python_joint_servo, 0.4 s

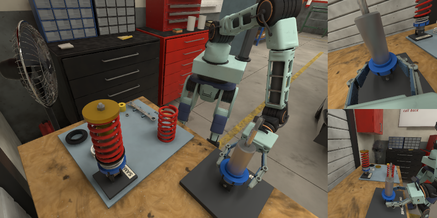R joints -35 63 12 104 -118 71 -18, 600 243 87, 89 -27 -36, -29 -96 -1, 93. Torso joints 404. Base. Camera 992 167 552, -73 -35 -59, -47 88 5
arm.servo_j([-0.603, 1.095, 0.212, 1.821, -2.063, 1.244, -0.309])
arm.gripper.move(0.093)
torso.move(0.404)
base.move(0.000, 0.000, 0.000)

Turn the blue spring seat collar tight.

arm.servo_j([-0.565, 1.088, 0.179, 1.828, -2.111, 1.204, -0.289])
base.move(0.000, 0.000, 0.001)
